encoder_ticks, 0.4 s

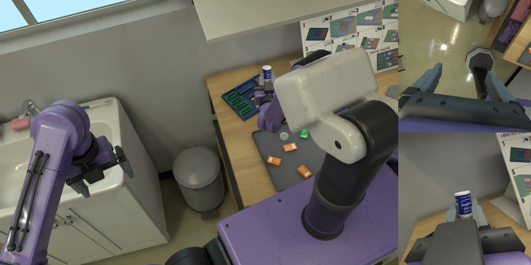R joints 108 -10 5 91 -115 -90 -166, 661 -256 928, 89 -45 -3, -45 -89 0, 31. L joints 159 80 60 120 9 -158 -67, 340 341 1205, 0 0 -100, 0 -100 0, 94. Torso joints 768. Base. Camera -71 197 1827, 56 -12 -82, -39 -91 -14
3280,1939,2105,3079,745,1024,163,31,3852,2954,2732,3411,2153,247,1289,94,768,0,0,2048

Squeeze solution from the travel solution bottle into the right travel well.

3281,1939,2105,3079,745,1024,163,1,3852,2954,2732,3411,2153,247,1289,94,768,0,0,2048
